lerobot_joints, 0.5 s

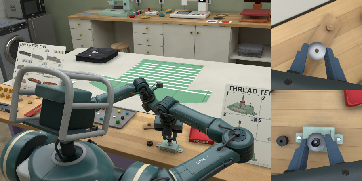R joints 109 42 -97 111 -93 77 56, 488 -128 63, 37 10 -92, 24 -97 -1, 32. L joints 89 6 -72 57 -106 78 12, 639 -21 57, 36 -27 -89, -60 -80 0, 32. Torso joints 297. Base. Camera -444 -488 764, 79 43 -43, 46 -89 -6
{"right_j1.pos": 108.5, "right_j2.pos": 41.9, "right_j3.pos": -96.7, "right_j4.pos": 110.8, "right_j5.pos": -93.2, "right_j6.pos": 77.1, "right_j7.pos": 56.2, "right_grip.pos": 29, "left_j1.pos": 89.1, "left_j2.pos": 6.4, "left_j3.pos": -72.1, "left_j4.pos": 57.2, "left_j5.pos": -106.1, "left_j6.pos": 78.3, "left_j7.pos": 12.1, "left_grip.pos": 29, "t1.pos": 296.6, "forward.pos": 0.0, "left.pos": 0.0, "turn_left.pos": 0.0}

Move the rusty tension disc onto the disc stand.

{"right_j1.pos": 111.1, "right_j2.pos": 35.8, "right_j3.pos": -95.9, "right_j4.pos": 99.6, "right_j5.pos": -89.4, "right_j6.pos": 79.5, "right_j7.pos": 53.1, "right_grip.pos": 24, "left_j1.pos": 92.0, "left_j2.pos": 15.1, "left_j3.pos": -64.4, "left_j4.pos": 63.5, "left_j5.pos": -96.4, "left_j6.pos": 87.2, "left_j7.pos": 21.1, "left_grip.pos": 24, "t1.pos": 296.7, "forward.pos": 0.0, "left.pos": 0.0, "turn_left.pos": 0.0}
